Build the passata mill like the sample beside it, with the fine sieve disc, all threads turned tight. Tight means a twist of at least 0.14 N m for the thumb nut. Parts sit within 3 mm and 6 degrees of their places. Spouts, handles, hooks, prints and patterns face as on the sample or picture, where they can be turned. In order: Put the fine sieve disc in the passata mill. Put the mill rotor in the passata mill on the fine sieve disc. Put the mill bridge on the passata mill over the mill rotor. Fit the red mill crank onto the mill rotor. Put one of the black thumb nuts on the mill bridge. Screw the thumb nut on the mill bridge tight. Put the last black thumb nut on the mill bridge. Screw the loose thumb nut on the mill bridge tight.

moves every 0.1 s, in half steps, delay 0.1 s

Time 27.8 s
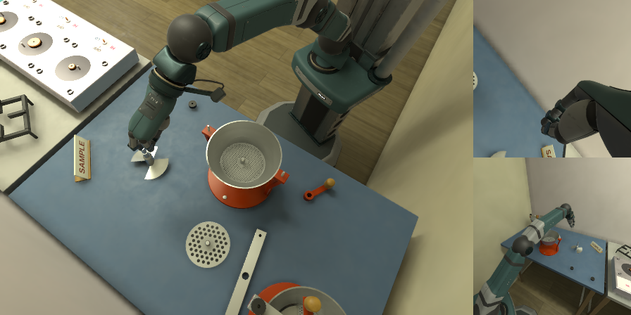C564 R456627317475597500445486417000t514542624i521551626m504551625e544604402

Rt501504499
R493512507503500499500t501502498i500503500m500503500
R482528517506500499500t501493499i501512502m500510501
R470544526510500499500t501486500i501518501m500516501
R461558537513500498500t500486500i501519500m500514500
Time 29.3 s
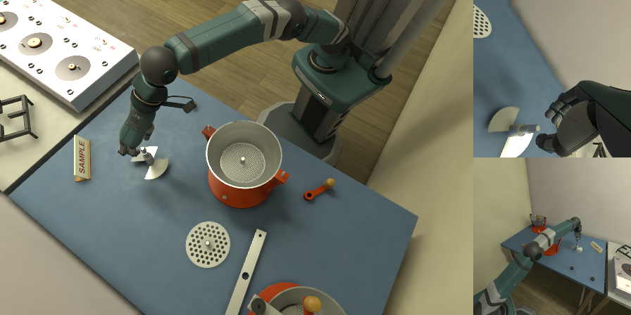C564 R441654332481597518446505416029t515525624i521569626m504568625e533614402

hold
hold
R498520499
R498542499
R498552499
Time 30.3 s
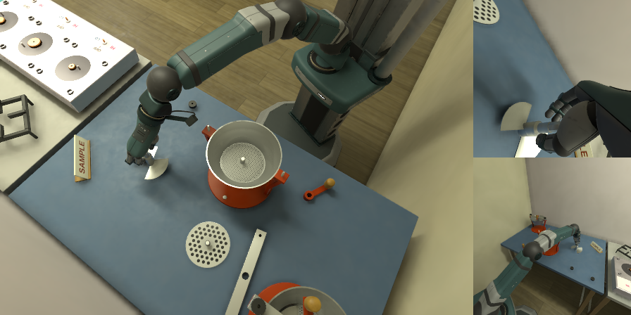C564 R441667332481597518446505416029t515525624i521569626m504568625e534613402

hold
Rt500504500i500494500m500495500
hold
Rt500504500i500494499m500495500
Rt500503500i500494499m500495500
Rt500503500i500495500m500495500
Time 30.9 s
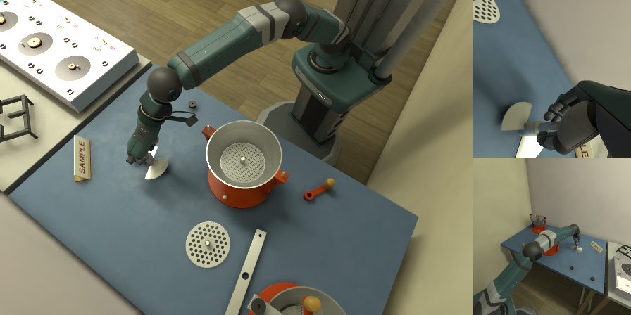C564 R441667332481597518446505416019t515529624i521562625m504563625e534613402

Rt500503500m500495500
Rt500503500i500496500m500495500
Rt500504500i500494500m500495500
Rt500499500i500496500m500500499
Rt500505499i500497499m500498499
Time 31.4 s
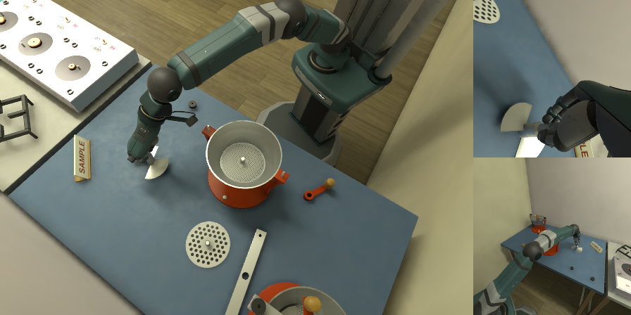C564 R441667331481597518446505416010t515531624i521556626m504557626e534613402

Rt501511497i499495497m500497498
hold
Rt501512497i500494498m500495499
Rt501511497
Rm501495498
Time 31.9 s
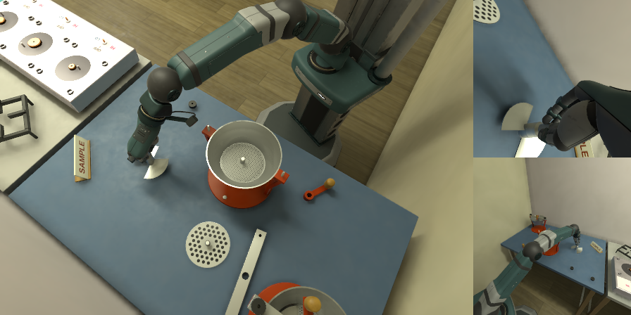C564 R441667332481597518446505416008t515533624i521555625m504557626e534613402

Ri499495498
hold
R500496500
R500476500
R501448498499500502500
R506416490495498504500t499511497m500493497
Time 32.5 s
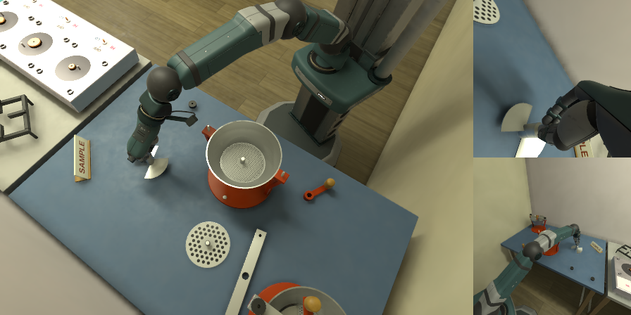C564 R441666331481597518446505416006t516534624i521553624m504558626e534613402

R511402481494498506500t499501500i500499500m500498500
R518398474491498506500
R527402472490496508500t500502499i500496499m500499500
R536404473490496508500t500500502i500499501m500498501
R546408474492494505500
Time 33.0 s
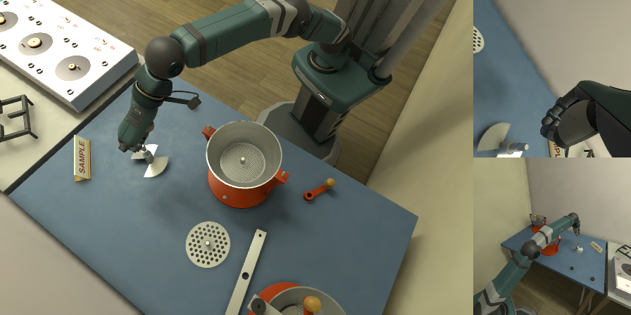C564 R444642326475596512448497415000t515540623i521551624m505553624e537611401

R563418478496492502500t500501501
R576428483500490500500t500503500m499500500
R567450490501492498500t501507498i500496499m500498499
R535480496501496498500t501512496i500492497m500496498
R508500498t501514495i499490496m500495498
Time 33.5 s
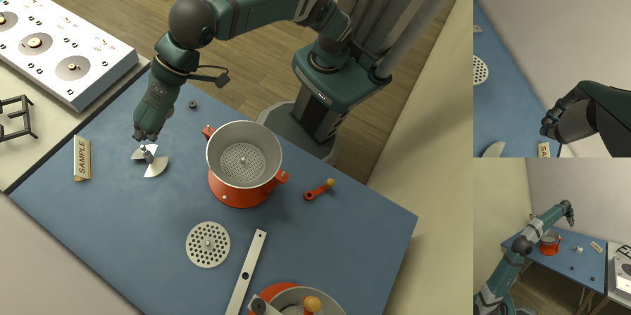C564 R460622321472596507453493412000t515541624i521552625m504551625e545602402

Rt500505498i500495498m500499499
Rt501502499i500497499m500500501
R495506504498506496500t501501500i500498500m500501501
R478518512490520489500t500494500i500507501m500508501
R460536523482536480500t500485501i501512500m500516501
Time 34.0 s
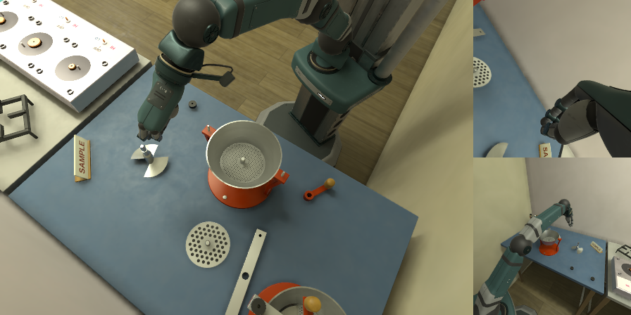C564 R461622321474596507453493412000t515541624i522551626m504550625e546602403

R445552532475552473500t500481500i500516499m500520500
R437558539470560468500i500517499m500516500
R435564545470564468500i499512499
R437570541471562471500
R445578539473556474500
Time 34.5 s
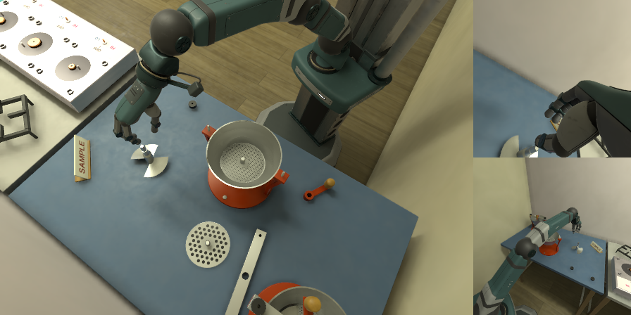C564 R448635329498600491417493445033t515522624i521570626m504571625e539605406

R458582530478542482500i500501500
R475574518487524490500
R490554508
R498528503
hold
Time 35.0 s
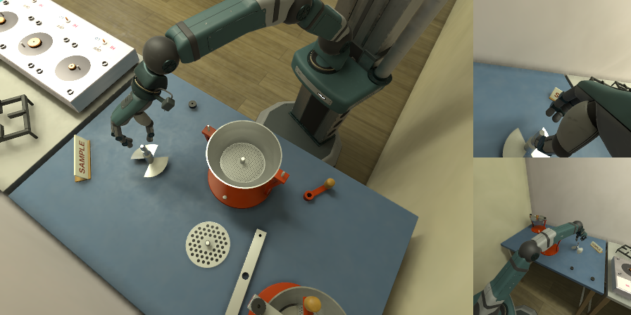C564 R440654334507597475403501474036t515521624i521572625m504572625e536606408

hold
hold
R498520499
R499540497
R499552497
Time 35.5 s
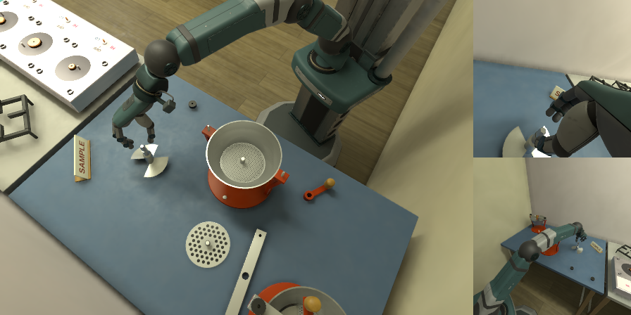C564 R440656334507597475404500474036t515521624i521572625m504572625e536606408

R500550500
R500550500
R500548500
R500542500
R499530502
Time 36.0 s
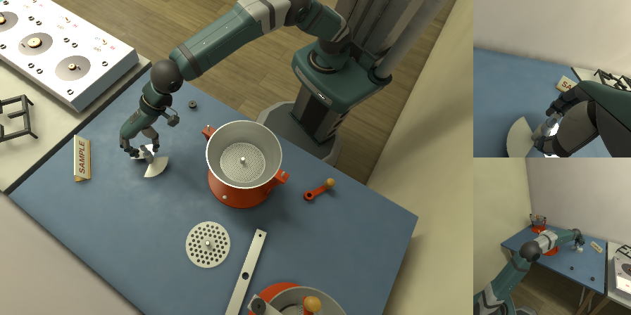C564 R439670334507597475404500474036t515521624i521572625m504572625e535608408

R499516502
hold
hold
hold
R500500500t500505500i500495500m500495500
hold
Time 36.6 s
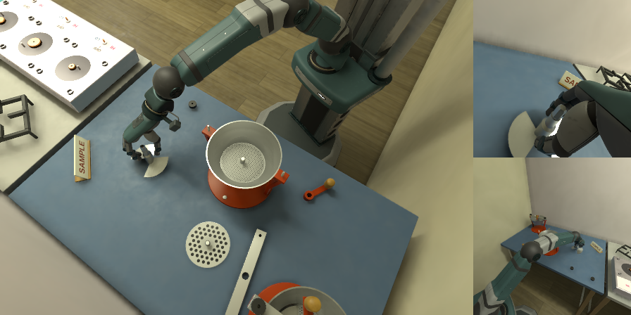C564 R439674334507597475404500474036t515521624i521572625m504572625e535608407

Ri500495500m500495500
Rt500504500i500495500m500495500
Rt500504500i500495500m500495500
Ri500495500m500495500
Rt500504500i500499500m500494500
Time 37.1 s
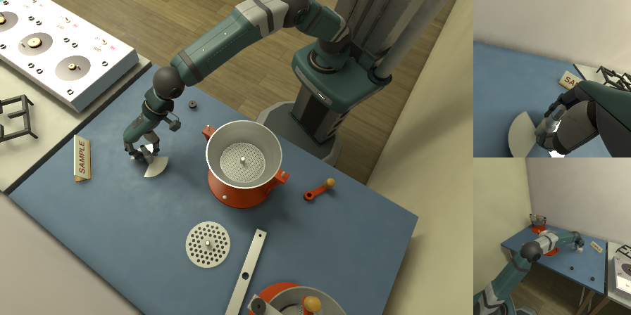C564 R439674334507597475404500474022t515528624i521565626m504565626e535608407

Rt500499500i500501500m500497500
Rt501509498i500493498m500497499
Rt502519494i499487496m500495497
hold
Rt501519494i499488496m501494497
Ri500487496
Rt501519494
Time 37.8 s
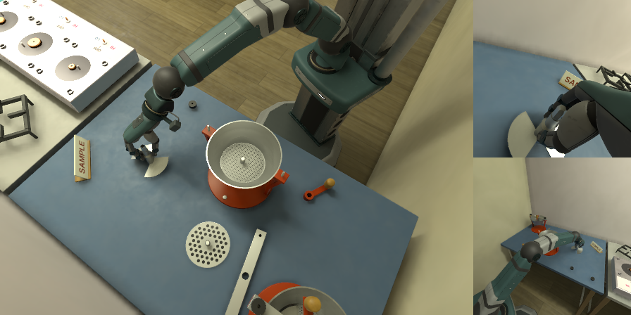C564 R439674334507597475404500474017t515530624i521562625m504561625e535608407

Rt502520494i499487496
hold
Rt502521493i498487495m500493497
R500494500i499486495
R500484500t502522492i499485495
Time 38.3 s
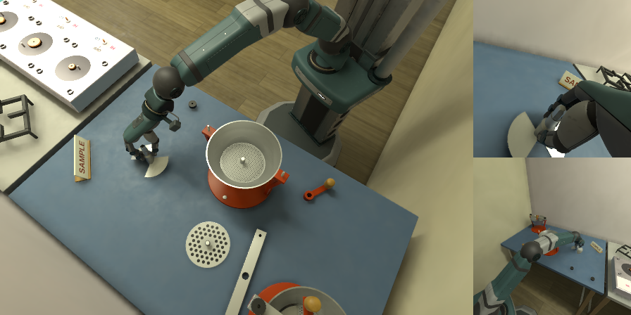C564 R439674334507597475404500474017t515530624i521562625m504561625e535608407

R500476500t503523492i499484495
R502472501t503526491i499483494m500492497
R500476500t503525491
R500486500
Ri499482493
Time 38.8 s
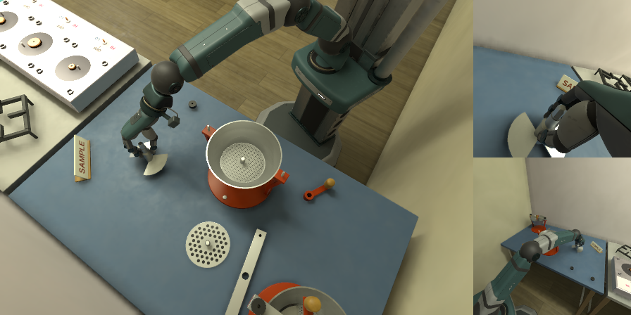C564 R439669334507597475404500474016t515530624i521562626m504561625e535607408

hold
hold
R503474499
R508448498
R522424490499498497500
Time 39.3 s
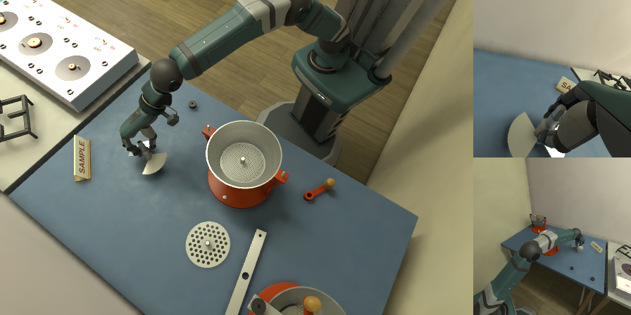C564 R440666334507597475404500474016t515530624i521562626m503561625e535607408

R539414482501498494500
R552414476501496491500
R559418473501496491500
R565422470502496492500
R570426470502494492500
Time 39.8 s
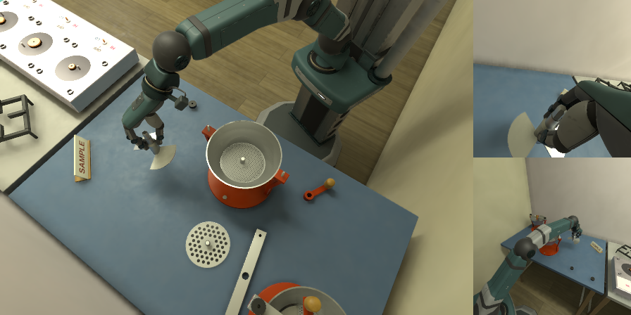C564 R452645328513596476404506471016t515530624i521562626m503561625e540603407

R575430469502490492500
R582438470503488495500
R590448471503486499500
R599458476501482503500
R605470485500480504500
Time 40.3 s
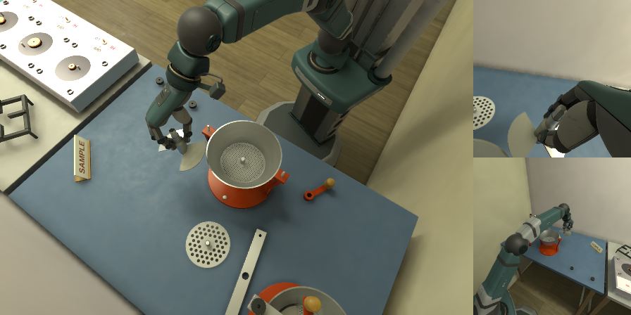C564 R473629321519596480408510462016t515530624i521562626m503561625e549597406

R609484494498480508500
R610498504495480509500
R608510512495482509500
R592532514493486507500
R572550513494490506500
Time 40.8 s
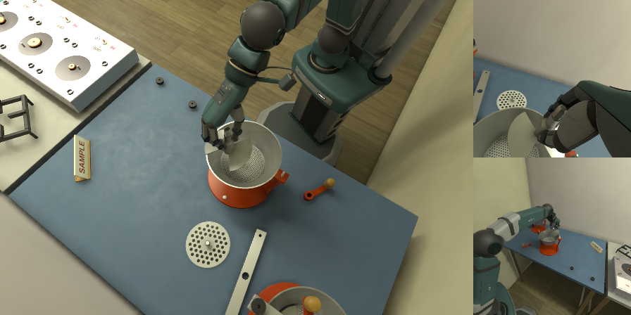C564 R500629322515597479416501446016t515530624i521562626m503561625e568583419

R541558506498494503500
R516554500
R503534499
hold
R502498501500500500500
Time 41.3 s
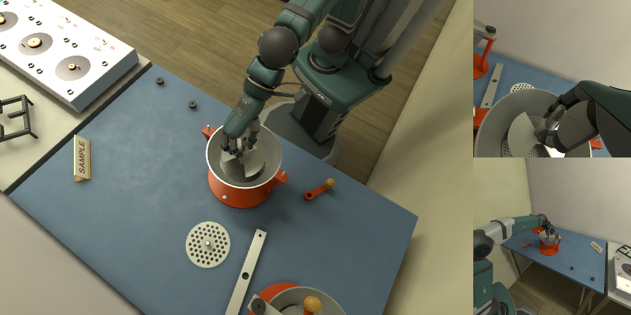C564 R508641323514597478418499443016t515530624i521562626m503561625e574580424

R500498500
hold
R500504500
R501510498
R501516498
R500516500
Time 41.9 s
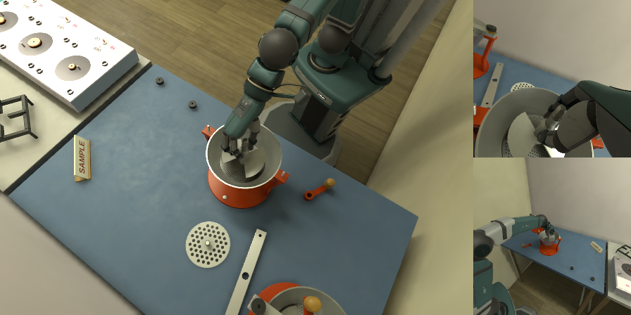C564 R508642323514597478418499443016t515530624i521562626m503561625e574580424

R499516502
R499518502
R500518500
R500514500
R500508500
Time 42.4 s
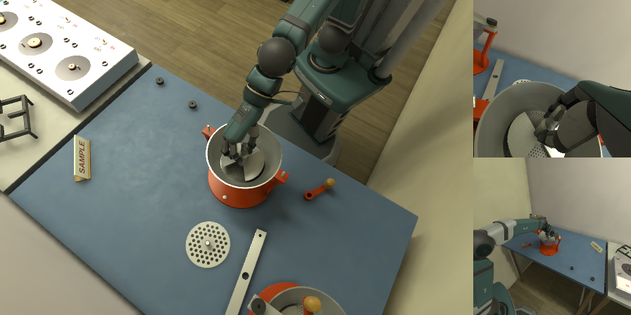C564 R508647322514597478418499443016t515530624i521562626m503561625e574581423

hold
hold
Rt502520494i500486495m501494498
R500500500502496501500t501515495i500489496m501496498
R501500498513480510500t501512497i499490497m501497499
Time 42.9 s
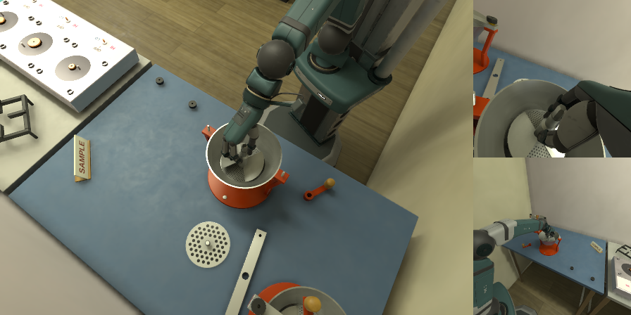C564 R508648322514597478418499443017t515530624i522562626m504561625e574581423

R503500495522462518500t500510497i499492497
R506500494528452524500t500509498i499493498m500498499
R507500493525450527500t500508498i500494498
R508500495522448530500t500507498
R508500495518448532500
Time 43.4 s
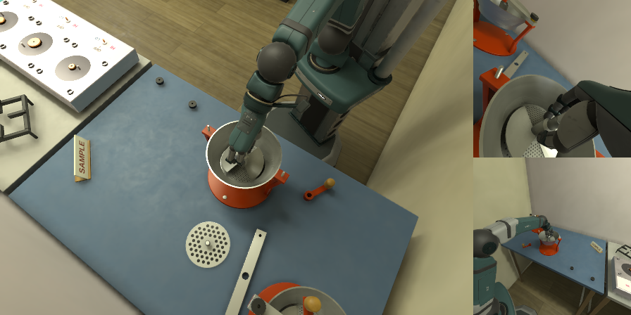C564 R508648322498600500444499417018t515529624i521562625m504562625e572582420

R508500498515450533500i499495499
R508502498514452534500t500507499i499496499m500498500
R510502499511454535500t500506499
R509502501508460533500
R506502501504476521500
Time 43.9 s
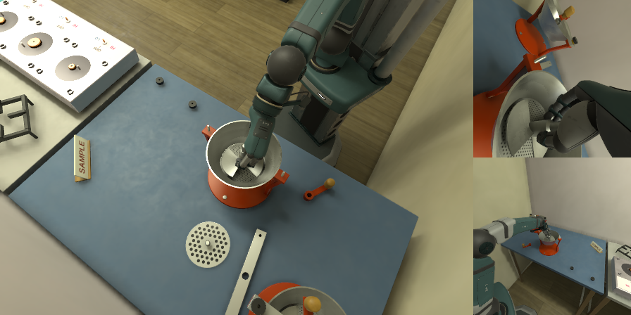C564 R509648322466594505486500401018t515529625i521562625m504562626e574581421

R502500501
R500500500499498502500i500497499
hold
R500500500500500500500
Rt500505499m500498499
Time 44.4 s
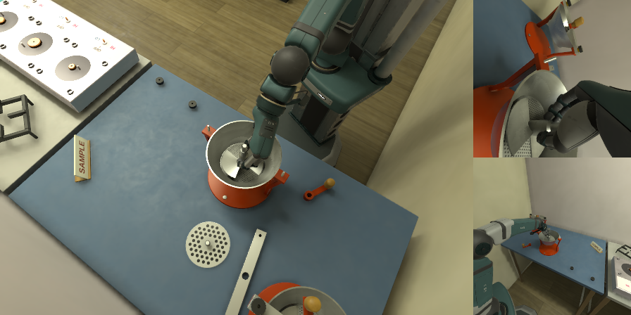C564 R509648322459591503493500400019t515528625i521562625m504562626e575581423

Rt500502500i500499500m500499500
Rt500499500i500501500m500501500
Rt500497500i500503500m500503500
Rt500495500i500505500m500506500
Rt500495500i500507500m500508499
Rt500498500i500505500m500505499
hold
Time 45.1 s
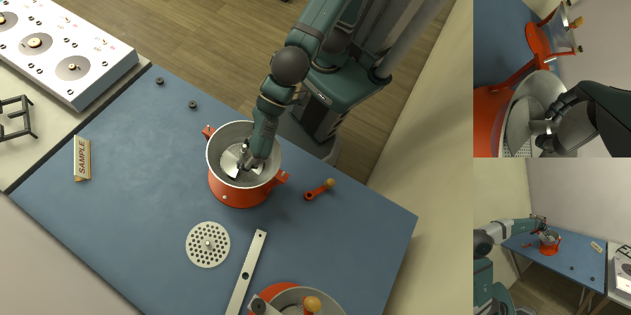C564 R509649322459591503493500400031t514523625i521568625m504569626e575581422

Rt501501500m501499500
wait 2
R494500501497522482500
R492498502492544463500
R490498501489556456500
R491498504484560457500
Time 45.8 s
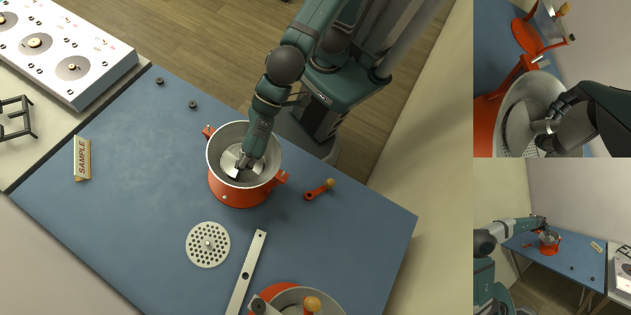C564 R509649322477597506473499404031t515524625i521570625m504569626e574581421

R491498504480562460500
R491498504476564462500
R491500506470564465500
R494500510467562470500
R496500510463556473500
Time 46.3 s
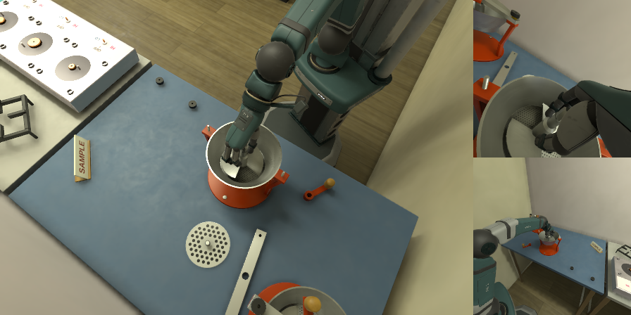C564 R508649322511599487425500434031t515524625i521570625m504569626e572582421

R496504510464550478500
R498502508476530485500
hold
R500500500498502499500
hold
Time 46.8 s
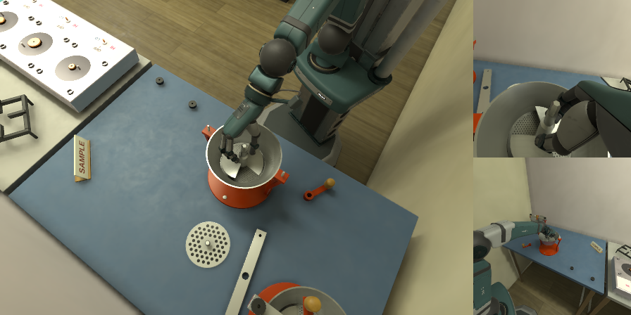C564 R508648323517591463409500458030t515524625i521570625m504569626e575580426

hold
Rt500506500i500495500m500494500
hold
Rt500506500i500495500m500494500
Rt500505500i500495500m500494500
Rt500502499i500499500m500498499
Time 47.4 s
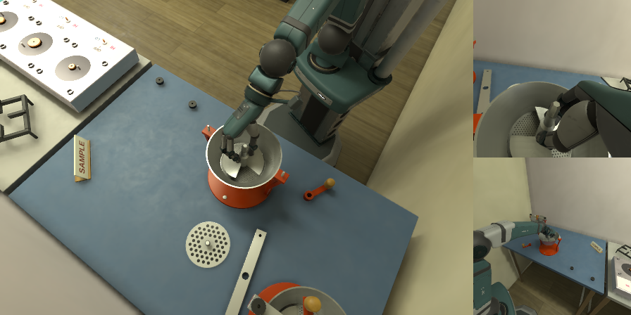C564 R508648323517591463409500459021t515529625i521565625m504564626e575580426

Rt500506498i500497499m500498498
Rt500507498
Rt500507498i500496499m500498499
Rm500497500
hold
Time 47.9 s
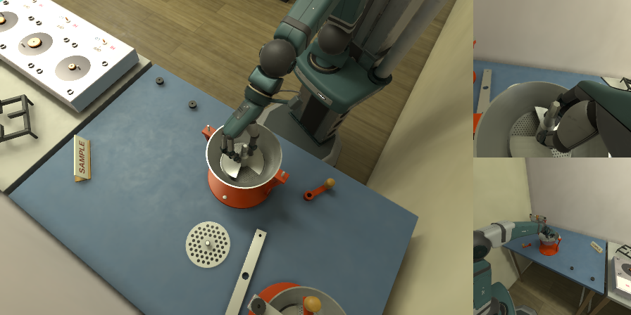C564 R508649323517591463409500459019t515530624i522564625m504563625e575580426

hold
R500498496519476511500
R501498491536452522500
R502498489541438530500
R505498491538434533500
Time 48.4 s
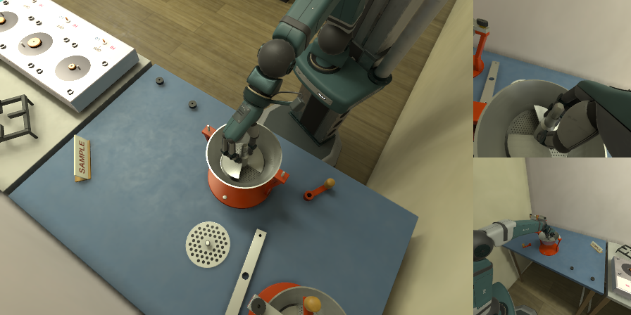C564 R508648323514596477417499444019t515530624i522564625m504562626e574581423

R509498494533430539500
R511500493528428543500
R512500496521430546500
R510502499517438545500
R509502501510460530500
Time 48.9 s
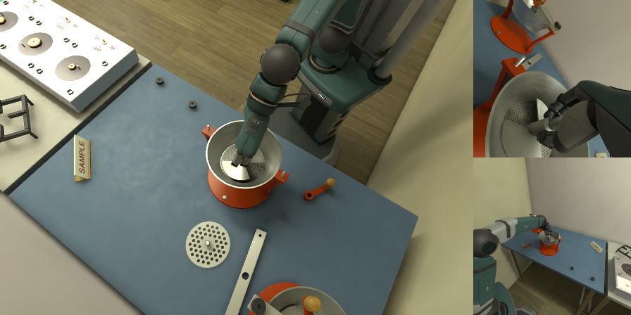C564 R508648322482598506466499406018t516530624i522564625m504562626e573582420

hold
hold
hold
Rt500503499i500498499m500499499
Rt501500500i500499500m500499500
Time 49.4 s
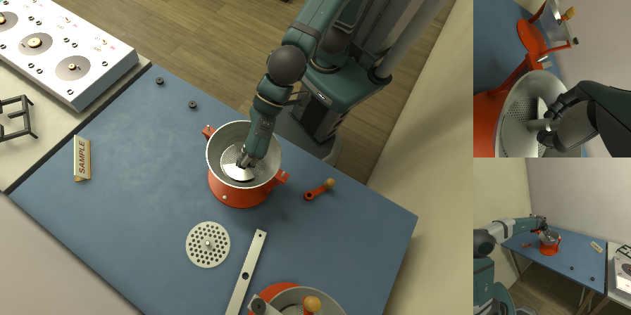C564 R509649322468595506483500401019t516530624i522564625m504562626e574581421

Rt500498500i500502500m500502500
Rt500496500i500505500m500504500
Rt500495500i500505500m500505500
Rt500497500m500506500
hold
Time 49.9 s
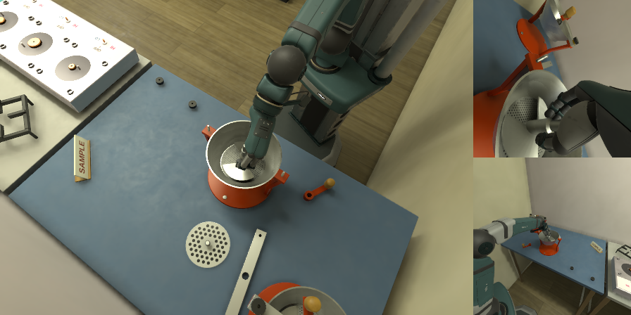C564 R509649322468595506483500401028t516525624i522569625m504567626e574581421

Ri499500500m500502499
hold
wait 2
R500474500t500494500i500506500m500506500
R500444500
R500418500
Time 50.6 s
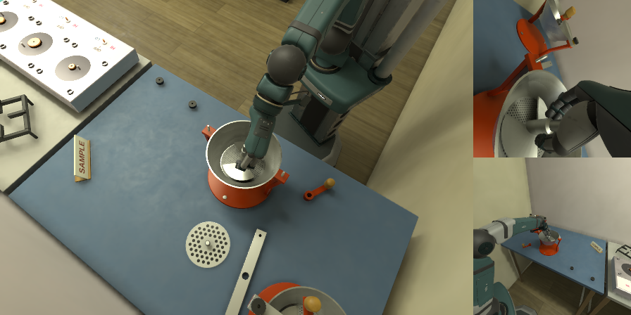C564 R509647322468595506483500402032t516523624i521570625m504571625e574581421

R499408497i500502500
R498420487502496501500
R499442471506492501500
R499478443511486502500
R502508419512480503500
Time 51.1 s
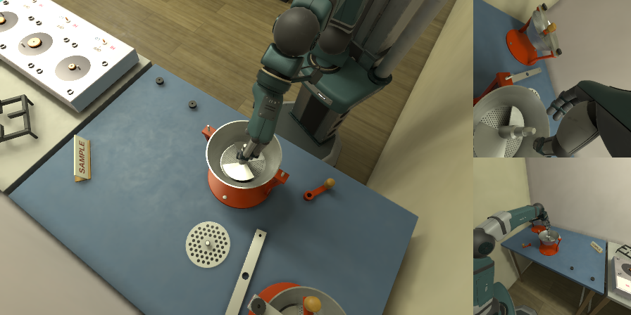C564 R509627319468594506485502401042t515518624i521575625m504576625e574582420

R505528404516476505500
R507536404516474505500
R513546407517472503500
R518552413517474503500
R521564428515478502500
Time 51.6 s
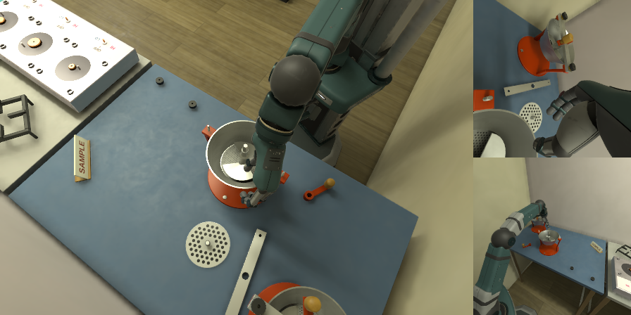C564 R510633297463592512507516402042t515518624i521575625m504576625e564597395

R526576446514482499500
R527586467512490496500
R525594482510496495500
R521596496508500495500
R518594502506502494500
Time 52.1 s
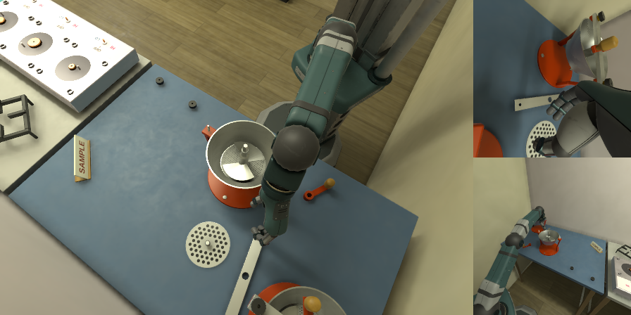C564 R516654284463591520520528406042t515518624i521575625m504576625e561613381

R512580503
R508560502501502498500
R503532502
hold
hold
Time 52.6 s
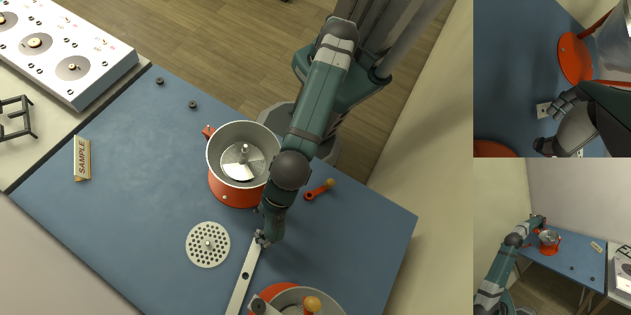C564 R519673285465591523519531407042t515518624i521575625m504576625e562612381

hold
hold
R498510499
R497520498
R497522498
R500516500
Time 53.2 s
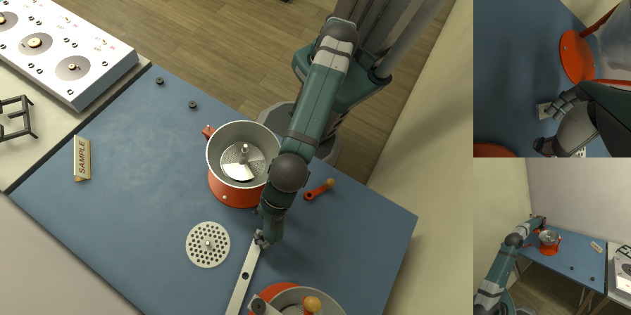C564 R519675285465591523519531407042t515518624i521575625m504576625e562613380

R513510506500498500500
R526504511500496500500
R543500517500494500500
R556500520501492498500
R566500522501492498500i500501500
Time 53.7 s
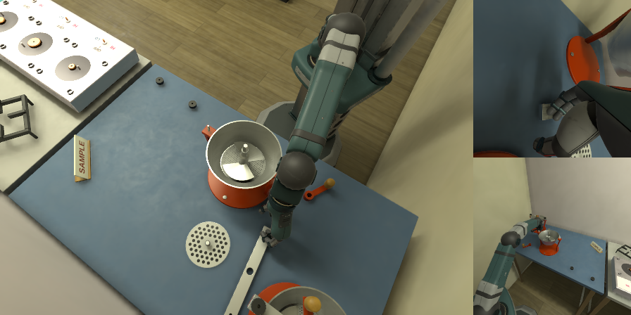C564 R525677287464591522522531407042t515518624i521575625m504576625e565609383

R570500520500490500500
R573500519500488500500
R573500514500488500500
R575500511501488498500
R576500507501488498500i501500500
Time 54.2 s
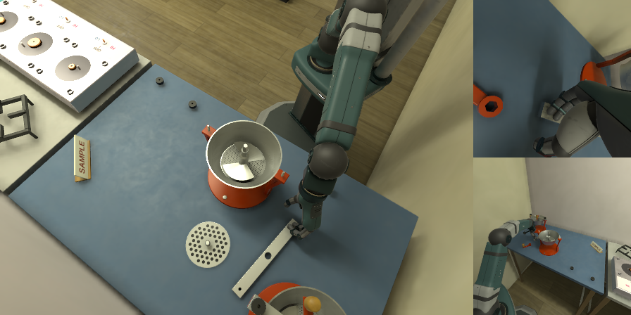C564 R543677292462591518531530410042t515518624i521576625m504576625e573599389

R576500502501488498500
R574500498500488500500
R574500494500486500500
R576500488500486500500i500501500
R575500480500486500500
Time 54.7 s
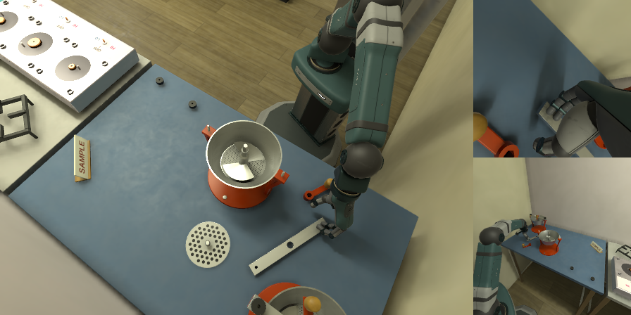C564 R563677291461591513542531414042t515518624i522575625m504576625e580596392

R573500477500488500500
R570500470500488500500
R568500466500488500500
R563500461500488500500
R559500461500490500500
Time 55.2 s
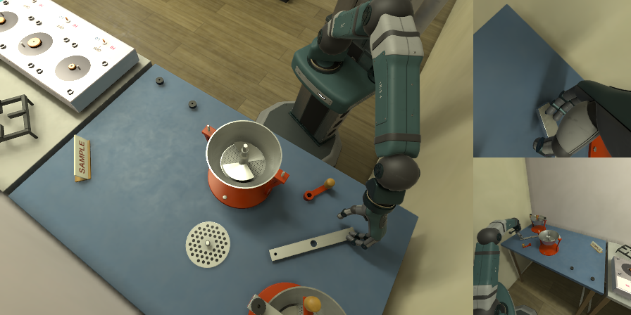C564 R581677284459591509551531420042t515518624i521576625m504576625e587599387

R547502465500492500500
R533502473500494500500i499500500
R519500484
Ri500501501
R500500500
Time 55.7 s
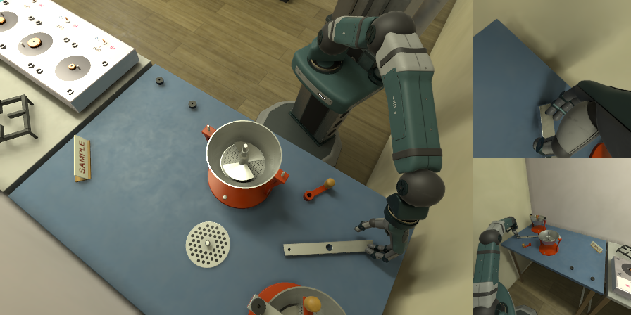C564 R590677277459591507556531423042t515518624i520575625m504576625e591606381

hold
Ri500501500
hold
R498502496i500502500
R498500487
R499500476
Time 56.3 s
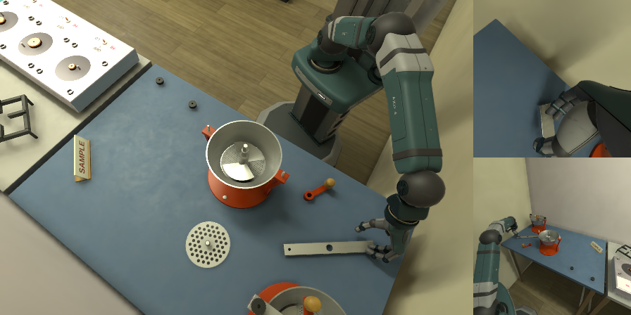C564 R590677276459591507556531423042t515518624i521575626m504576625e591606380

R498500468
R497502467i501501500
R496502472
R495500481
R498500492i500501500
